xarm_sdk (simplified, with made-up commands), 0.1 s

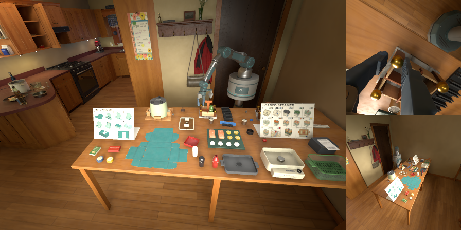R 499 -397 866, 0 0 -100, -45 89 0, 37. Base. Camera 2005 -75 1730, -76 -36 -55, -39 92 -7
arm.set_servo_cartesian([498.8, -397.3, 866.0, 179.9, -0.1, -153.0])
arm.set_gripper_position(353)
base.move(0.0, 0.0, 0.0)

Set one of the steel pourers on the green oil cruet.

arm.set_servo_cartesian([497.8, -395.1, 881.1, 179.9, -0.1, -153.0])
base.move(-0.2, -0.1, 0.0)
